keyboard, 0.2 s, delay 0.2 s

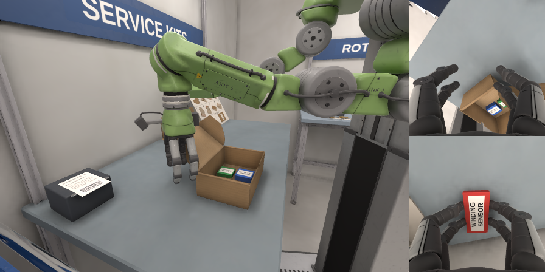R -144 331 1051, -4 100 4, -62 0 -78, 39, tips 18 -28 146, 18 28 146, -18 27 146, -18 -28 146. L -62 216 413, 0 100 0, -33 0 94, 69, tips 19 43 146, 18 -42 146, -18 -42 146, -18 42 147. Base. Camera 1207, 0 31 95, 100 2 0

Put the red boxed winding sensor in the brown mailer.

R> d6 r35 s14 q2 j1 x15 L> a5 s6 q13 z18 thumb 0 10 0 index 0 -10 0 middle 0 -10 0 ring 0 10 0
